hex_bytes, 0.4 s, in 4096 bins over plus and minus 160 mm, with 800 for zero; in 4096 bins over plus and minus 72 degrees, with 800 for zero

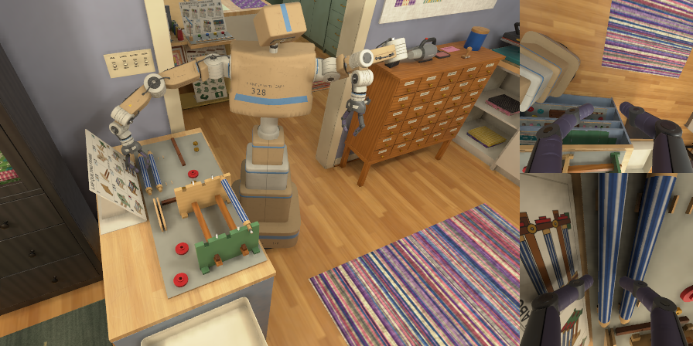R -564 1065 1142, 26 95 -16, 90 -17 41, 34, tips 0 -26 146, 0 25 146. L 430 796 1129, 0 99 -17, 59 -14 -79, 34, tips 0 26 146, 0 -25 147. Base. Camera 1116, 2 69 73, 100 -3 0

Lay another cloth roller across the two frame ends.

8017FE90E8007FE80FB90800800800800800800800800800800800800BA0800800800800800800800800800
